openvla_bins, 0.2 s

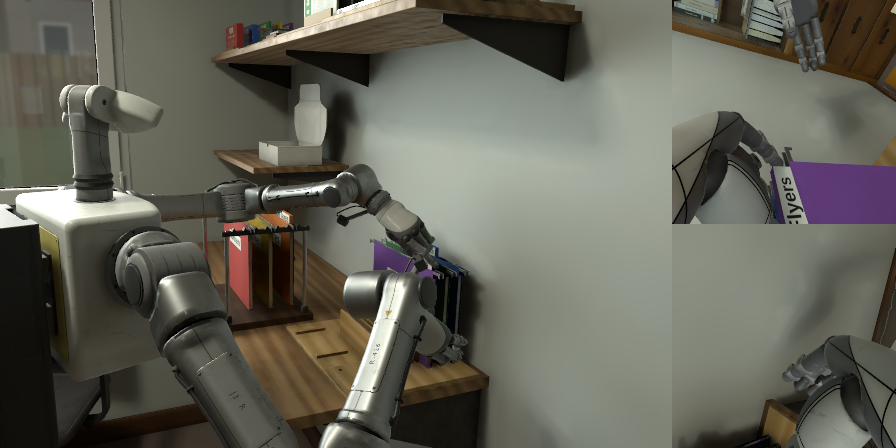R 197 182 1067, 30 -3 95, 60 78 -17, 104, tips 9 -10 133, 25 112 135, 7 113 135, -11 113 131. L 198 80 1292, 56 73 40, -43 -16 89, 57, tips 10 0 134, 17 -100 135, 7 -47 80, -11 -43 71. Base. Camera 619, 2 -98 -22

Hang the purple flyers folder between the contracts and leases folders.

128 128 128 128 128 128 255 128 128 128 128 128 128 128 128 128 128 128 128 128 128 128 128 128 128 101 128 127 128 128 132 128 128 128 128 128 128 128 128 128 128
